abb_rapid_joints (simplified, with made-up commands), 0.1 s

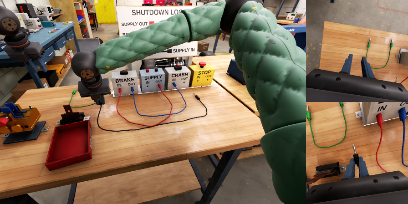R joints 114 24 -110 115 -96 73 -86, 708 39 69, 35 -2 -94, -7 -100 0, 13. L joints 109 48 -98 96 -89 79 -142, 879 271 181, 32 -6 -95, -17 -98 0, 27. Torso joints 586. Camera 148 -24 441, 77 -25 -59, -31 -95 1
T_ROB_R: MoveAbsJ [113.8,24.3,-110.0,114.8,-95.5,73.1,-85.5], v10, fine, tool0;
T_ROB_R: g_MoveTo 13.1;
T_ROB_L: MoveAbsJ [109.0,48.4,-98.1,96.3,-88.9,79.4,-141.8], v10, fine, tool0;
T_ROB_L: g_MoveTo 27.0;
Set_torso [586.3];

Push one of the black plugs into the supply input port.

T_ROB_R: MoveAbsJ [115.5,28.7,-110.4,115.9,-94.3,73.5,-88.9], v300, fine, tool0;
T_ROB_R: g_MoveTo 0.2;
T_ROB_L: MoveAbsJ [109.1,48.4,-98.1,96.3,-88.9,79.5,-141.9], v10, fine, tool0;
